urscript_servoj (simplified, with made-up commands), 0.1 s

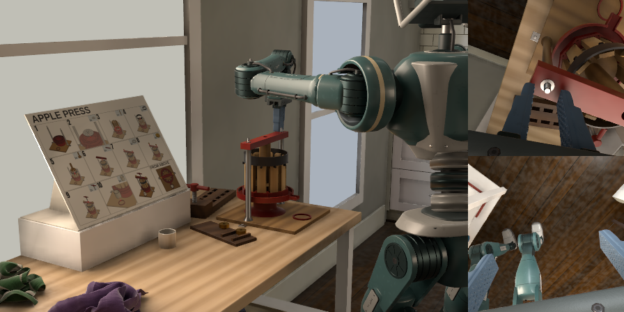R joints 130 68 -122 122 -75 87 -131, 370 -295 275, 1 1 -100, 0 -100 -1, 110. L joints 93 37 -85 80 -91 97 -89, 544 220 260, 2 3 -100, -75 66 1, 26. Torso joints 422. Base. Camera -1296 1006 601, 92 -32 -21, -33 -94 0
right: servoj([2.2639, 1.1875, -2.1350, 2.1220, -1.3174, 1.5124, -2.2845])
right: rq_move(0)
left: servoj([1.6224, 0.6530, -1.4881, 1.3990, -1.5846, 1.6960, -1.5519])
left: rq_move(195)
set_torso([0.422])
set_base([0.000, 0.000, 0.0000])

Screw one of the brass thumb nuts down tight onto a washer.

right: servoj([2.2638, 1.1865, -2.1349, 2.1219, -1.3171, 1.5123, -2.2838])
left: servoj([1.6503, 0.6696, -1.4745, 1.4062, -1.5668, 1.7325, -1.4896])
set_base([0.000, 0.000, 0.0001])
